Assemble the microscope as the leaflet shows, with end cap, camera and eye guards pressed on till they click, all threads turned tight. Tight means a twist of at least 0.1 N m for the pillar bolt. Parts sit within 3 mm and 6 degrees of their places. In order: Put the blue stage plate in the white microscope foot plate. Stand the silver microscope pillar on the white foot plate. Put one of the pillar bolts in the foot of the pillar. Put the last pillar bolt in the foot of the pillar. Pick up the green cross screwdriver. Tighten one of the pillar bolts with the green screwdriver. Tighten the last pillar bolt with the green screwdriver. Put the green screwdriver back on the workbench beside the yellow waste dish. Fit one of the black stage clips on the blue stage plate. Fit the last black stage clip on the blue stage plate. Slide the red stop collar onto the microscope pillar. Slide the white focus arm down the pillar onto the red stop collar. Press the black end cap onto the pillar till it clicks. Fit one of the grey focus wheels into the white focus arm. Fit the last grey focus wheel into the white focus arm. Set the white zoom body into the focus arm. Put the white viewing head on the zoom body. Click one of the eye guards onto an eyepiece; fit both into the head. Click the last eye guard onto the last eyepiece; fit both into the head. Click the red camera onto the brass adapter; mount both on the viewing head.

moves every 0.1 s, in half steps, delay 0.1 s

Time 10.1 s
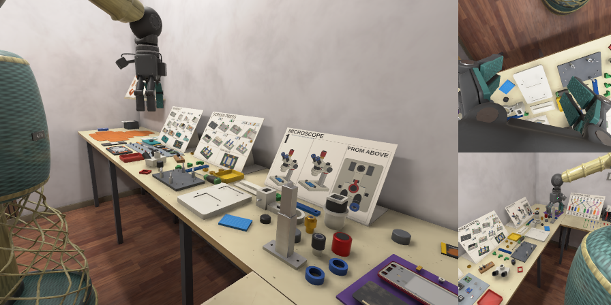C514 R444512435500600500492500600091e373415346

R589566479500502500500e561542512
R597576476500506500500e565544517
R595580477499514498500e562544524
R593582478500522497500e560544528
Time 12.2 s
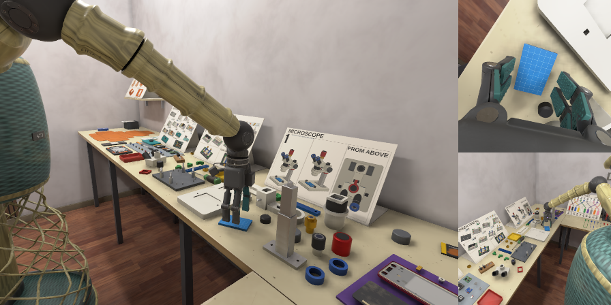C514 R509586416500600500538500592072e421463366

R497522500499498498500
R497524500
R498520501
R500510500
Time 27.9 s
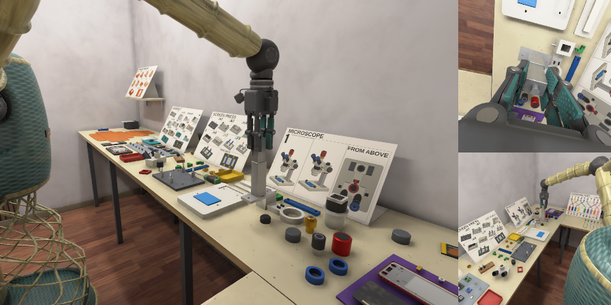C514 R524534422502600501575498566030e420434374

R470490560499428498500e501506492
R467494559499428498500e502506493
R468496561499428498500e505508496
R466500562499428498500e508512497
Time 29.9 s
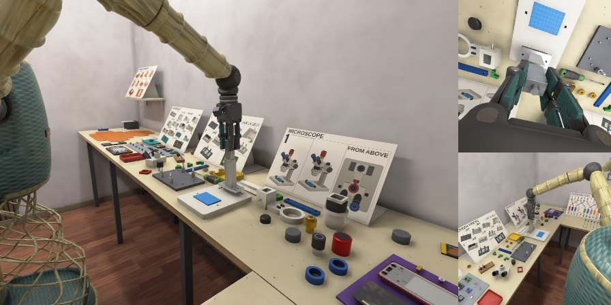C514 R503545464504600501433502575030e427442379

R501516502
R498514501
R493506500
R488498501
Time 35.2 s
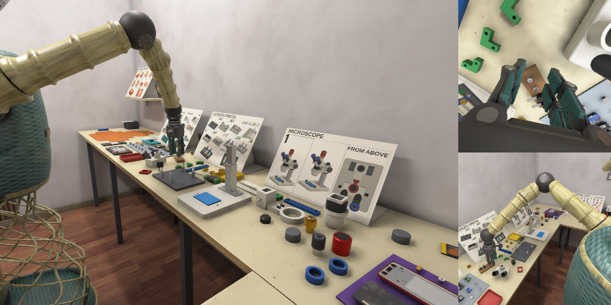C514 R431580568503600507407500537040e426451467

hold
R504514502499500498483
R507530502
R505536504
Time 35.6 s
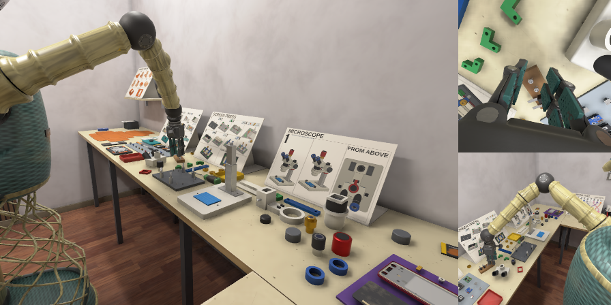C514 R432582568503600506407501537027e426452467

R501532504e507524510
R498518501e506516505
hold
hold
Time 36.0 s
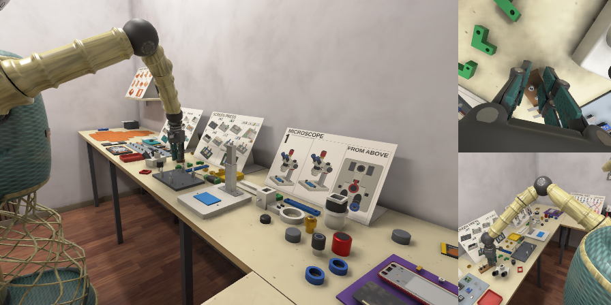C514 R433587569503600506407501537023e427456470

hold
R500500500498500501477
hold
hold
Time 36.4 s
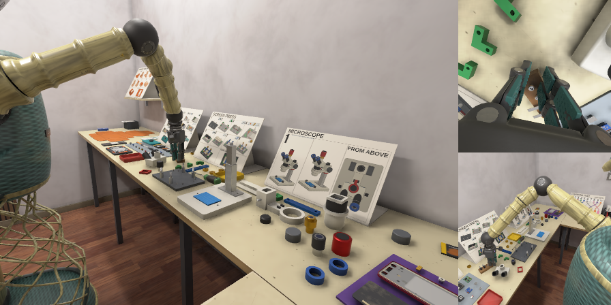C514 R433587569503600506407501537018e427456470

hold
hold
hold
R500480500
R502460496500502500500
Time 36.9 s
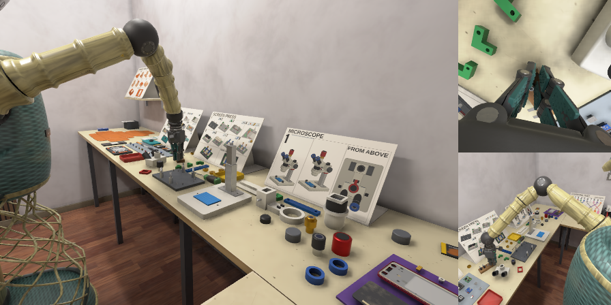C514 R433587569503600506407500537010e427456470

R511456484500508500500
R526464468500518500500
R547468443500532503500e508470447
R566462421500546503500e510464430
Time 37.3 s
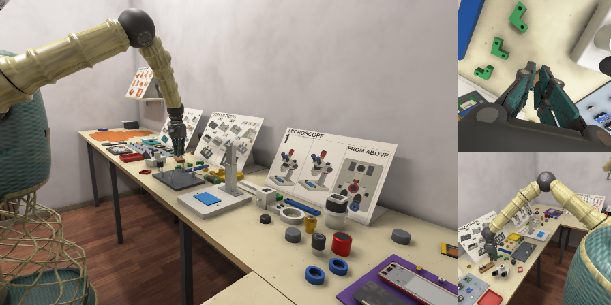C514 R436578564503600506411500546010e426450465

R574462405498558504500e506460428
R576464404497564502500e498458434
R574472405497568502500e494460442
R575480402497570502500e492464449
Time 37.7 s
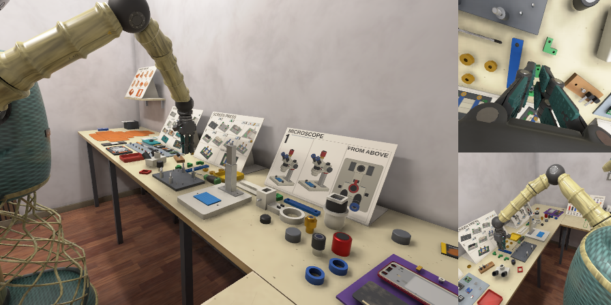C514 R452571544503600504439499579010e427442450

R573488401497572500500e491468454
R569494402497574500500e490472460
R567496403497574500500e491474464
R566496401497572500500e491476467
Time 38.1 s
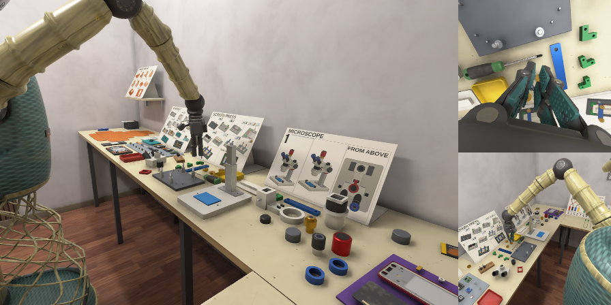C514 R467568522504600501489500599010e425435439

R567498398497570500500e492480469
R569500394498570497500e493482470
R567502393498568497500e494486472
R565502392498564497500e496490471
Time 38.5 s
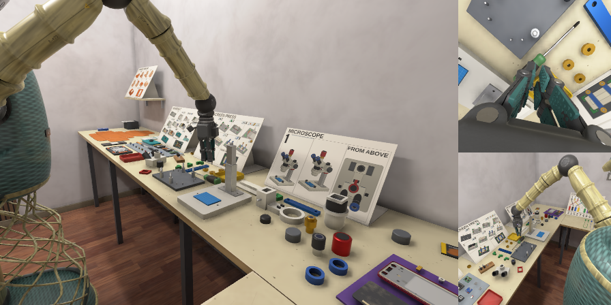C514 R481568500504600497541501591010e424431431

R560504396498556497500e500496470
R554510405498546497500
R537520435499528498500
R521532467499514498500
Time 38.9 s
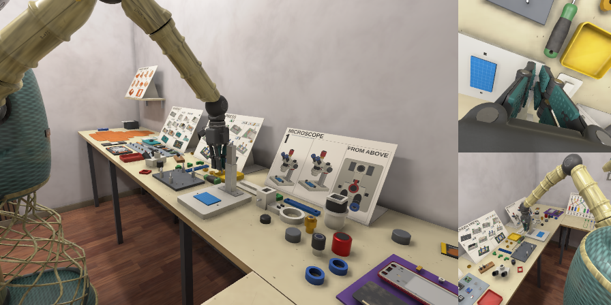C514 R493570478504600495572501569010e424430425

R507538490499506498500
R500538500
R498524501
hold
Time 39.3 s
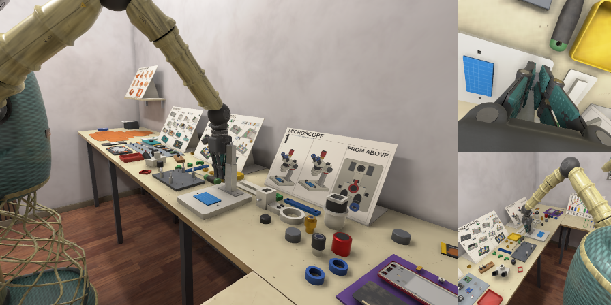C514 R495578476504600495575501566010e427433426

hold
R498500501
hold
R500500500
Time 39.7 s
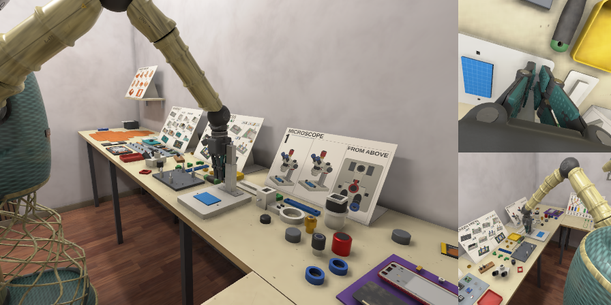C514 R495578476504600495575500566010e427434426

R500500500
R500506500
R500516500
R500522500498500501500e510514500
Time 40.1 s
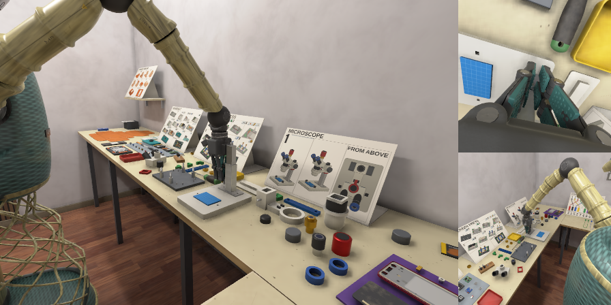C514 R495579476504600495575500566010e427434427

R500520500
R500512500
hold
hold
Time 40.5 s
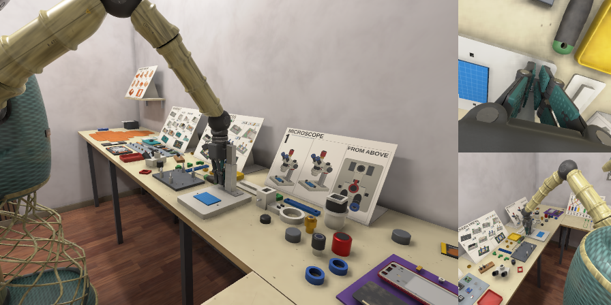C514 R495583476504600494575501566010e429437427

R500508500
R500516500
R500514500
hold
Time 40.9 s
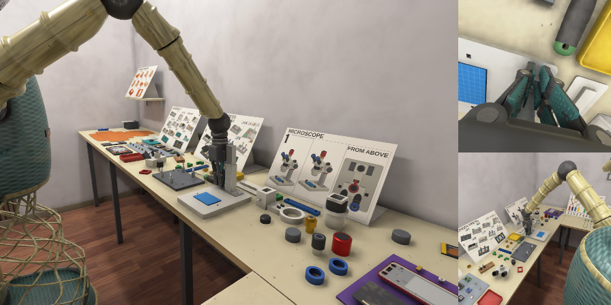C514 R495585476504600494575501566010e430438428

hold
R500500500500500500511
hold
hold
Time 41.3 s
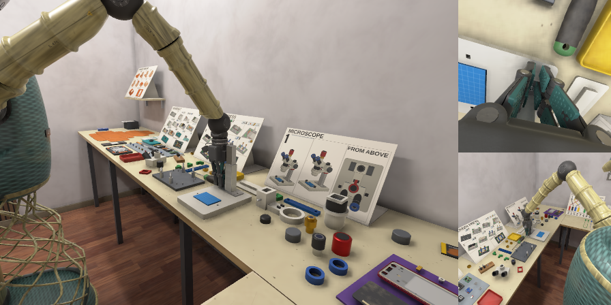C514 R495585476504600494575501566016e430438428

hold
hold
hold
R498476501
R497452502
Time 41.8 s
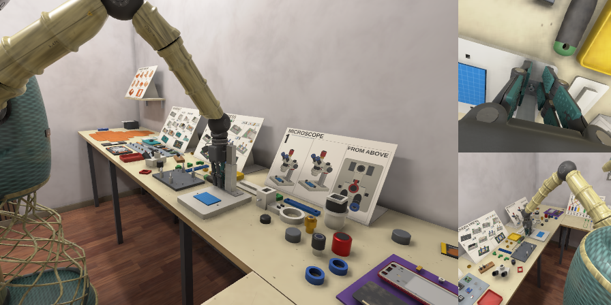C514 R495585476503600494575501566021e430438428

R496436505
R495438506500498500500e479468481
R487454517500492500500e485476486
R475472533501482502519
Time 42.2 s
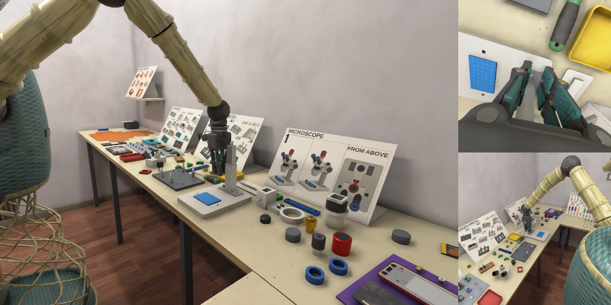C514 R494572477504600494574501567021e426432425

R454482562501464504500
R437484584501446504500e492496516
R430486594500434503500e496500515
R429490592501430504500e502506513
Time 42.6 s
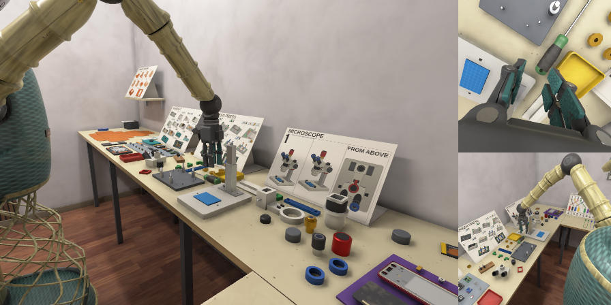C514 R484568491503600496550502587040e423429427

R433494587501428504500e507510512
R435498583502428503500e511516512
R437502584502428503500e515522514
R442504583502428503500
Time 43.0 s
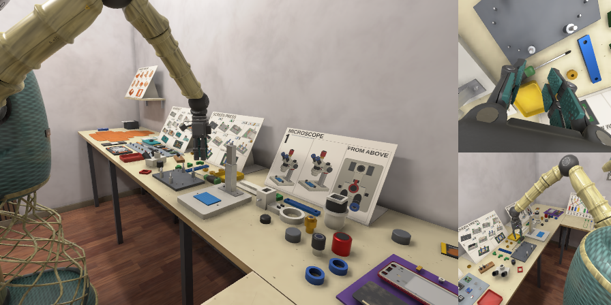C514 R469567510503600498498502600040e424431430

R446508582502428503500
R448510581504428502500e521536525
R448512581504428502500e522540526
R451512581503428500500e519540533
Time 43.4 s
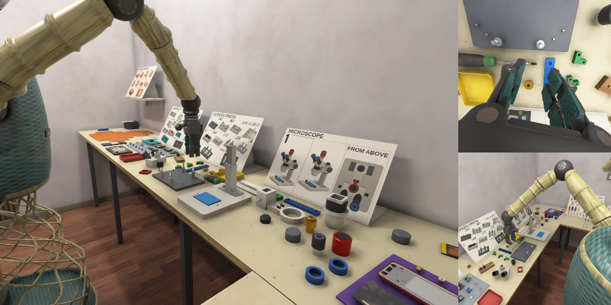C514 R458569528501600501446500584040e428437436

R450514587504428499500e517542540
R449516590504428499500e516546545
R448518591504428499500e512548550
R446518595504430499500e508550558
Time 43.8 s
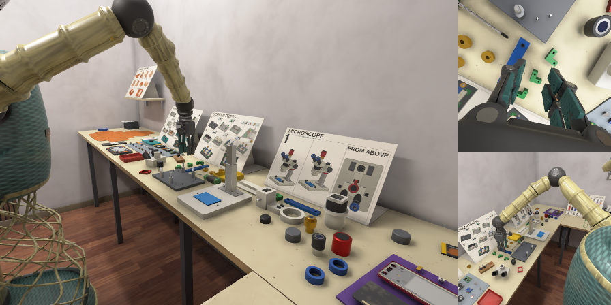C514 R448572547500600503410499544040e432446445

R441522601504432499500e503552568
R439524600506436498500e498552571
R454526579505450496500e497544557
R469524553503468498500
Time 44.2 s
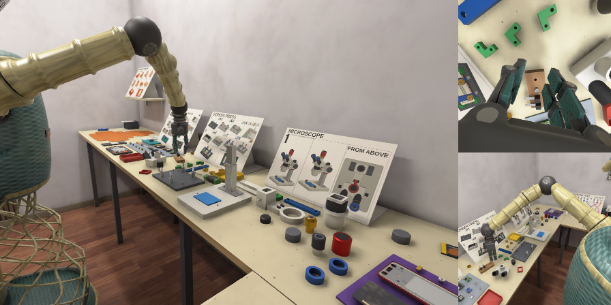C514 R436577568499600505400499496040e432457459

R483514527502484499500
R493506510
R500500503
hold
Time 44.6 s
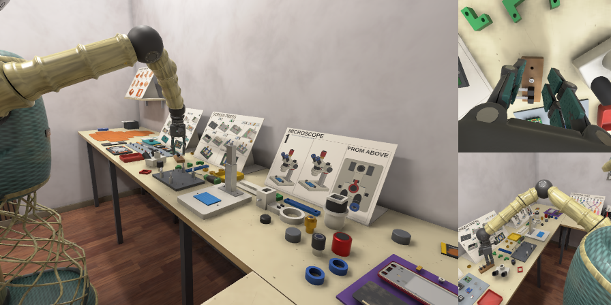C514 R433580574499600506401500486040e432462466

hold
hold
R498516501502500499483
R498532501
R498536501
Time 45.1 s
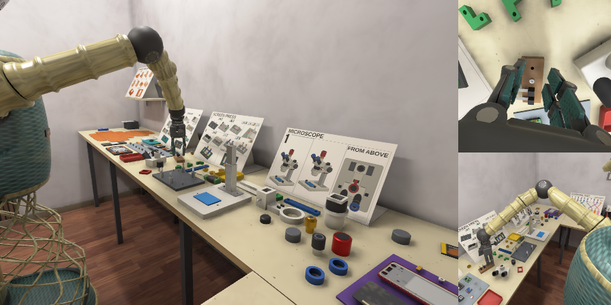C514 R433582574499600507401500486035e432462466

R500528503
R498514501
R500504500
hold
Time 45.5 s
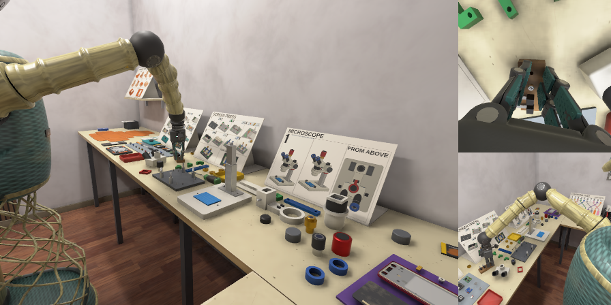C514 R433587574499600507401500486023e432465468

hold
R500500500500500500477
hold
hold
hold
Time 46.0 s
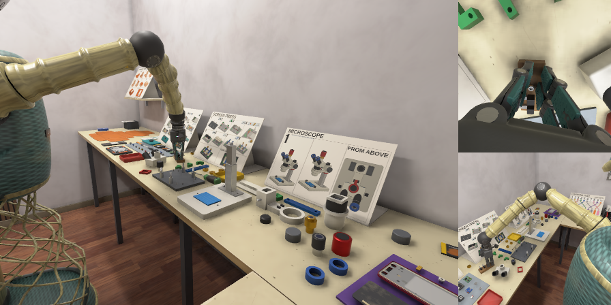C514 R433587574499600507401500486010e432465468

hold
hold
R500480500e503494490
R500462497
R506458481
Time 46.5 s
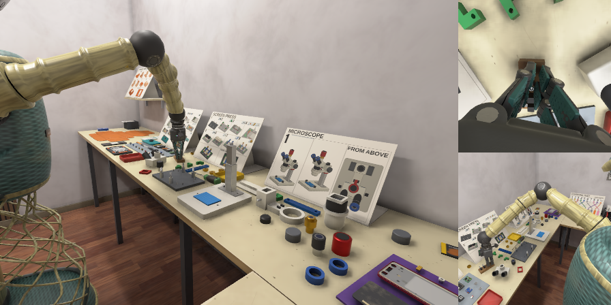C514 R433584574500600507401501486010e432465467

R512464459
R525464429500498500500e517468425
R534460405500494500500e523468401
R538460390501488502500e524470388
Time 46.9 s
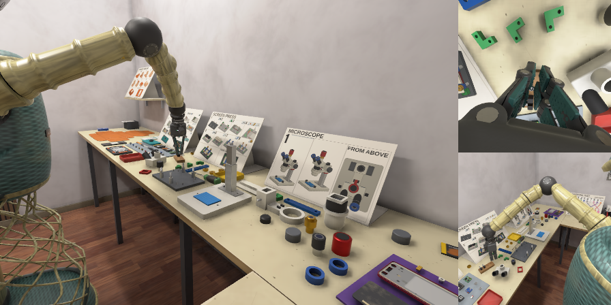C514 R436576563500600507401501485010e434458458

R537460385498484501500e520474383
R537462385498480501500e516480381
R538464387498478501500e514486380
R540464386498476501500e508492380
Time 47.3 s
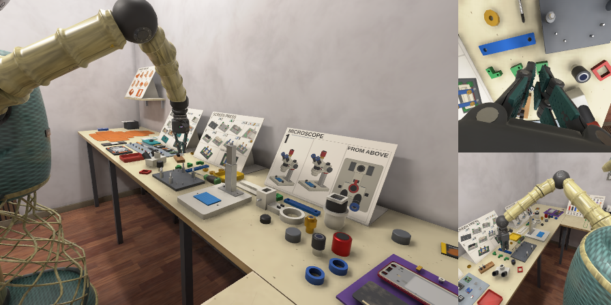C514 R444568538499600508404501472010e438452432

R540466386497476500500e504498380
R544468385497474500500e501504377
R550472386498474501500e498508382
R554476388498476501500e493514386
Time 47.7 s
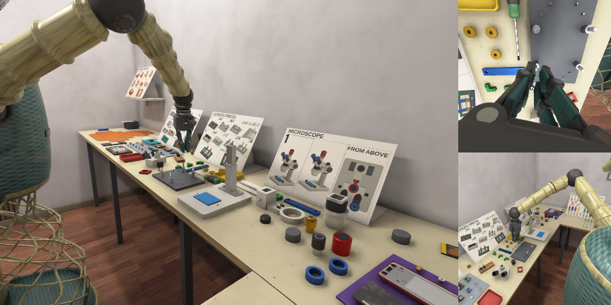C514 R453561514497600507411501455010e438451405

R557476388497476500500e489518391
R559478389497478500500e487522395
R561482390498480501500e483524400
R566488391498482501500e481526407
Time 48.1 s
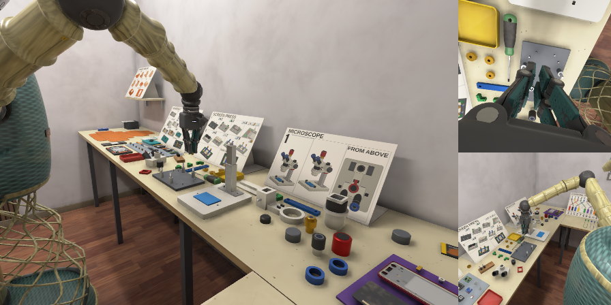C514 R465556490496600507419501441010e436455381

R567492393498484501500e481526417
R571498395e482528426
R575504400499496498500e484530435
R583514406e489532448
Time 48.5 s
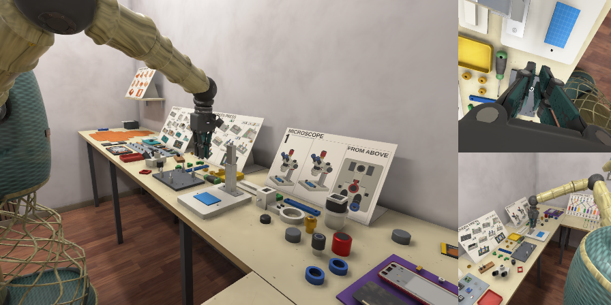C514 R479554467494600506425500434010e431461362

R589524415e496530468
R594534435e508528494
R599540459e521530519
R595548494e536530548
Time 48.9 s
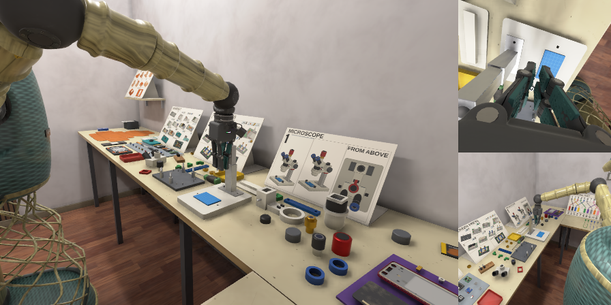C514 R498560450494600506425500433010e430468354

R587552520e542530566
R560554528e534526559
R531550522e523524538
R510544510e513520518
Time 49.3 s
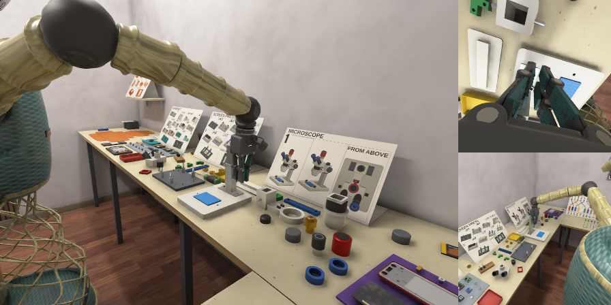C514 R514571453494600506425499433010e438474366

R504538505e509516508
R500526503
R500510503
hold
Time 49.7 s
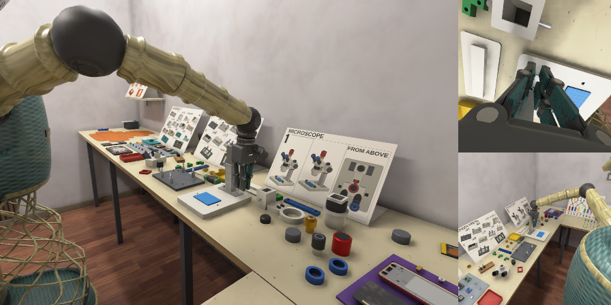C514 R514578453495600506425500433010e440478368

hold
hold
R497504502
R498510504500500503500
R498510504
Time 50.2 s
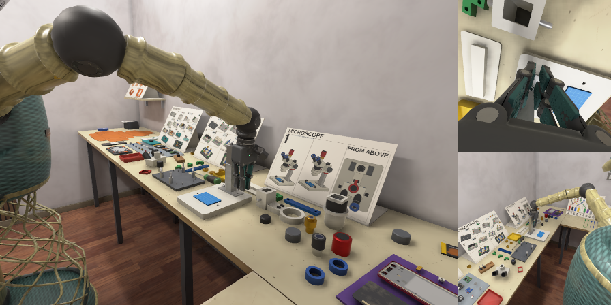C514 R514579454495600506425500433010e440478368

R500508503
R497512500
R497518500
R498514501
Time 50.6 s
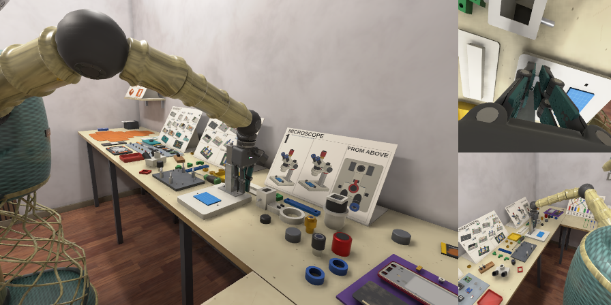C514 R514581454494600506425499433010e441479369

hold
hold
hold
R500508500
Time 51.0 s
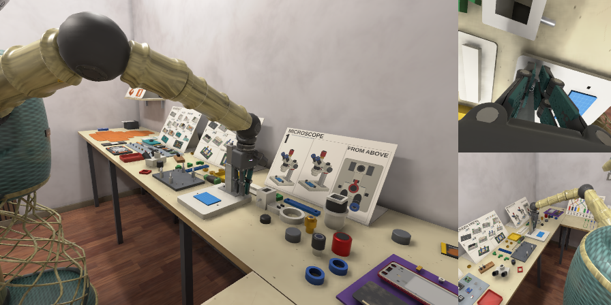C514 R514583454494600506425499433010e441479370

R500516500
R498512501
hold
hold
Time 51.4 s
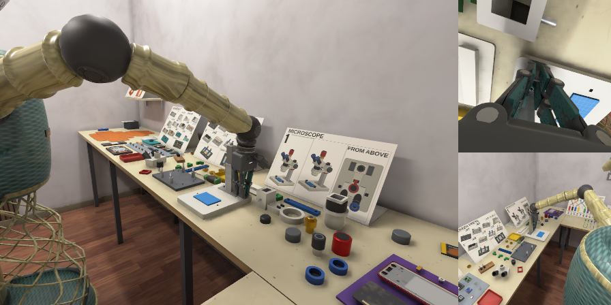C514 R514585454494600506425499433010e441480370

R498498501500500500511
hold
hold
hold
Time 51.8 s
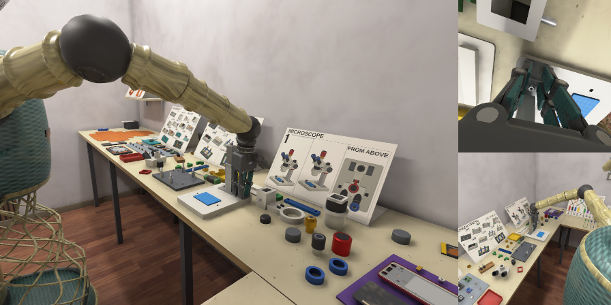C514 R514585454494600506425499434021e441480370

hold
hold
R500478500
R503456500500500500519e493488490
R514444509
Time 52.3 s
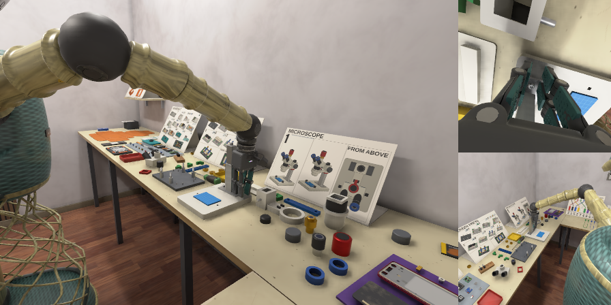C514 R514582454494600506425499433021e441480370

R528446521
R543446545
R547444567
R523452585501500502500e516492572
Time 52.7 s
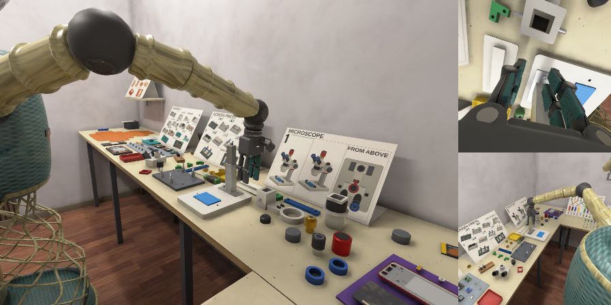C514 R522571460494600506425499433040e442476375

R492468593505502504500e512498556
R456482595510502507500e507498537
R431492596516502511500e504502519
R412512583516502511500e503506500
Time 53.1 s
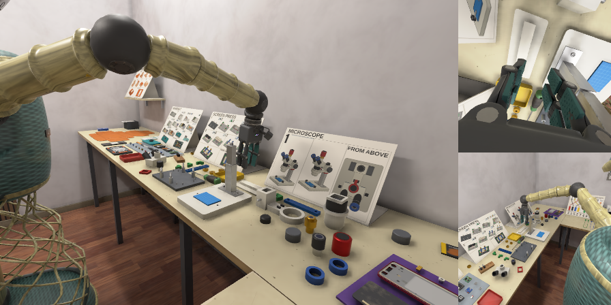C514 R518564480489599511425499434040e445475388

R399532565513502510500e500506490
R393546544e499504486
R397554529e498504484
R420548517e499508486
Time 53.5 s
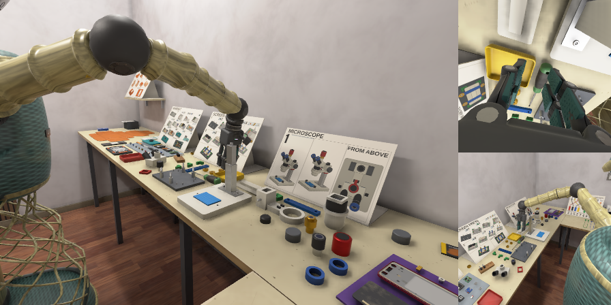C514 R497572493484597518424500435040e445476387

R448538506e500508490
R472524503
R488512501
hold
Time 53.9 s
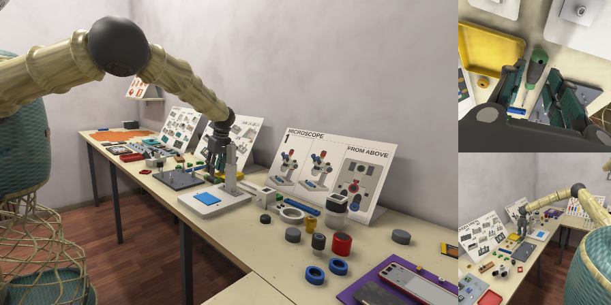C514 R487579495484597518424500435040e445477386

hold
hold
R495512504502498503497
R490524507
R492528506501498502500
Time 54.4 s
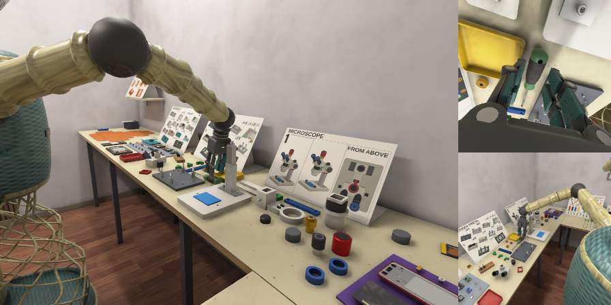C514 R487580495483597519424500435040e445478386

R494520505
R493512500
R493506498
hold
